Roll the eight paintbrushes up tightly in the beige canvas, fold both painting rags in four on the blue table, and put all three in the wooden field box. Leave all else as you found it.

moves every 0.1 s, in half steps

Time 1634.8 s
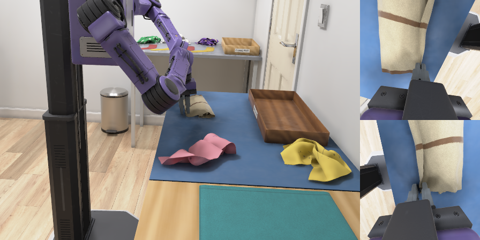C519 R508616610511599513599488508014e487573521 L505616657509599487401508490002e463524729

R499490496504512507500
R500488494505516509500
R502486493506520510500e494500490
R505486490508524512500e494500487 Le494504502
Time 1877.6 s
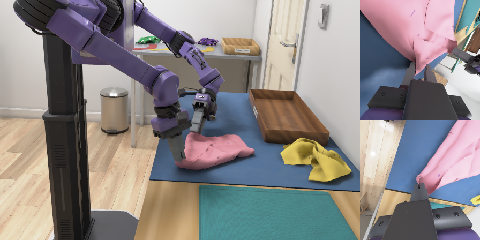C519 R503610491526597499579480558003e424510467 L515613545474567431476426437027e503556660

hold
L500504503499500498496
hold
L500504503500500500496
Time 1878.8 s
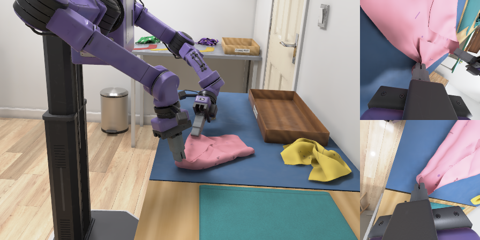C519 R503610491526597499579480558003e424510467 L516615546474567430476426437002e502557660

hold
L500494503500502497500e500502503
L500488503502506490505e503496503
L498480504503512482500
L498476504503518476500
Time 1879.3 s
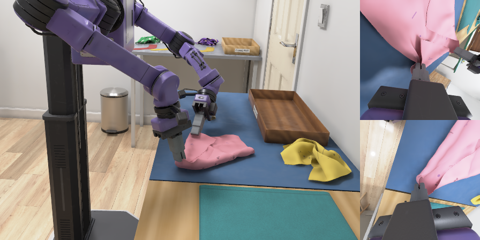C519 R503610491526597499579480558003e424510467 L515614546475569432471427438002e503557661

L495476507505520472500
L494476508505522472500
L495478510505522472500
L495482510505522472500
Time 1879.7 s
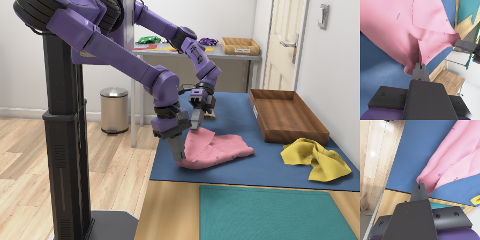C519 R503610491526597499579480558003e424510467 L515610547479574436452435440002e506551662

L495486510505522469500
L494490508505520472500e508482501
L497492505505518475500e506488500
L498496501503514482500
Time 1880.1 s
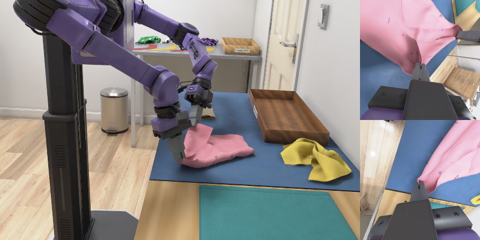C519 R503610491526597499579480558003e424510467 L514608549484579441436446445002e507548662

L500498500
hold
hold
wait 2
L498500501500502497500
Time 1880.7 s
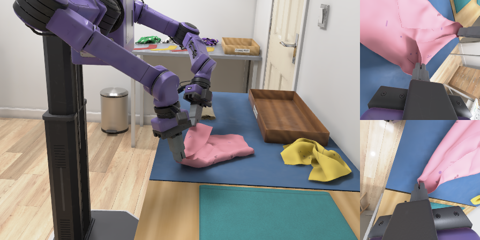C519 R503610491526597499579480558003e424510467 L514608549486580442431450448002e507547662

L498498501499504496500
L497498503498508491500
L497496503495512488500
L494496502493516482500
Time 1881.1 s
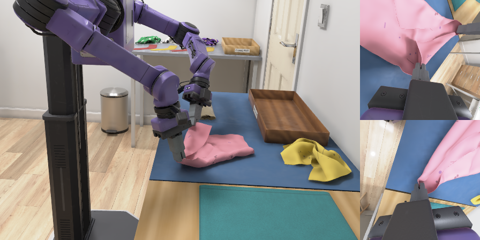C519 R503610491526597499579480558003e424510467 L514607549487580441427452451002e507547662

L493496504490520477500
L491498505489524472500
L491498505489528469500
L491498505489528469500e496506517
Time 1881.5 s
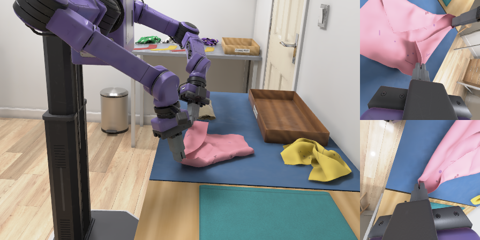C519 R503610491526597499579480558003e424510467 L512607549491578438414463466002e507547665

L490496504489530469500e493510517
L493498504489528469500
L491498502488530468500
L491500502488528468500
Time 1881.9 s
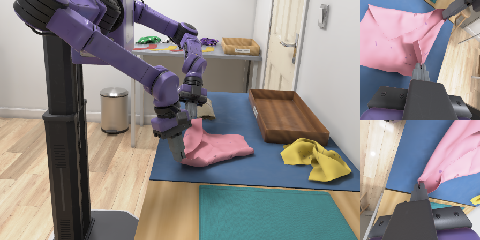C519 R503610491526597499579480558003e425510467 L511607550494575434404478483002e506549668

L491500502488528468500
L493500504488528468500
L491500502488530468500e495508515
L491500502491530468500e496506511
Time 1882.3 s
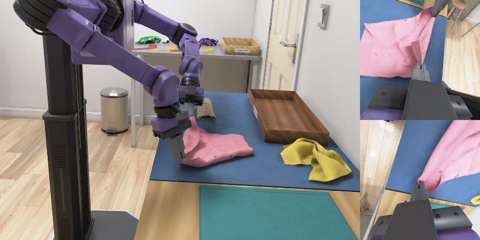C519 R503610491526597499579480558003e425510467 L509607550497572430400497501002e506549670

L493500501494530468500e500502506
L493500501497532469500
L493502501498532470500
L493502501499532469500
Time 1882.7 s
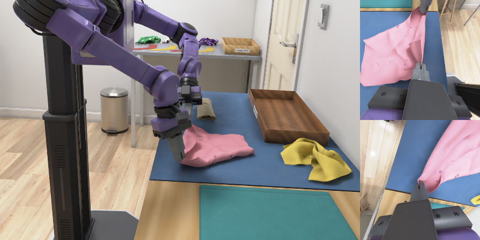C519 R503610491526597499579480558003e424510467 L508607550497571429402513517002e506549671

L493504501499532469500
L493504501499532469500e502494499
L493508501498532470500
L493508501498530470500
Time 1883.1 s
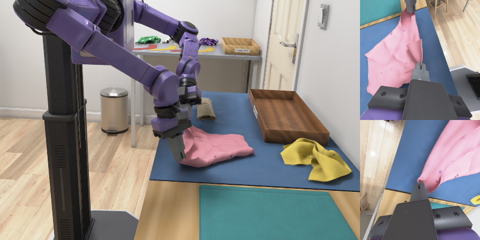C519 R503610491526597499579480558003e424510467 L507607550496571430411530535002e507547671

L493510501497530469500
L494508500498530467500
L493510501498532467500
L496508501499530472500
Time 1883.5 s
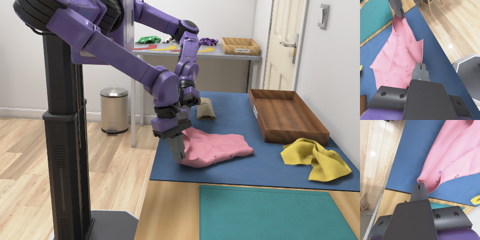C519 R503610491526597499579480558003e425510467 L506609550497571429428548551002e507546670

L496508501499528474500
L496508501499522477500
L496506501500518482500
L497504500499512487500e500502500
